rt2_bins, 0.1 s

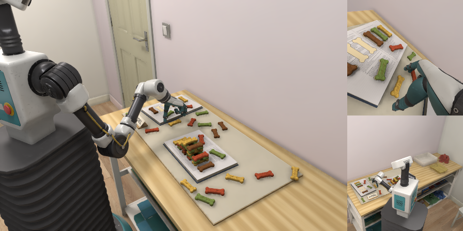R 496 -332 51, 0 0 -100, 88 -47 0, 94, tips 15 -9 124, 24 100 126, 6 101 125, -10 41 66, -21 39 60. Base. Camera -503 -897 734, 75 43 -51, 47 -88 -5

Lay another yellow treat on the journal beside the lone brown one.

0 128 128 123 127 127 126 39 128 130 128 128 130 128 128 129 128 128 128 128 128 128 128 128 128 128
